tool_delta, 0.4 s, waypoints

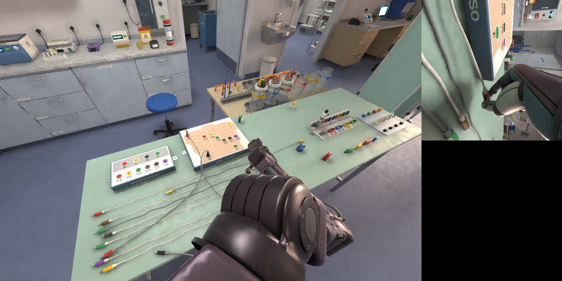R 236 594 472, 63 71 31, -44 0 90, 1, tips 13 30 104, 13 50 106, 6 37 57, -8 34 51, -17 33 46. Base. Head -56 48. Camera 1482, 0 74 67, 100 0 0

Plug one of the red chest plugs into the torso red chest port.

R496501495500500500499t501507498i501492498m500500500r500501499l500501499 B500500500
